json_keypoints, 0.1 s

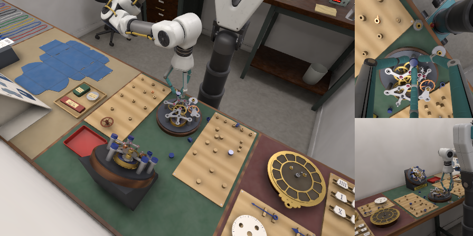R 274 -80 938, 0 0 -100, -29 96 0, 24, tips 0 -18 199, 16 9 200, -15 10 199. Camera 827 175 1547, -56 -25 -79, -50 86 8
{"arm": {"points": [274.1, -79.8, 1058.1, 280.8, -100.6, 938.0, 267.9, -58.5, 938.1], "thumb": [0.0, -18.4, 199.0], "index": [16.1, 9.0, 199.8], "middle": [-15.5, 10.0, 199.3]}}

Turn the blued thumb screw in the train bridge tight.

{"arm": {"points": [274.2, -79.9, 1059.2, 291.2, -94.5, 939.2, 258.1, -64.3, 939.2], "thumb": [0.0, -18.6, 199.0], "index": [16.3, 9.3, 199.7], "middle": [-15.8, 9.9, 199.3]}}
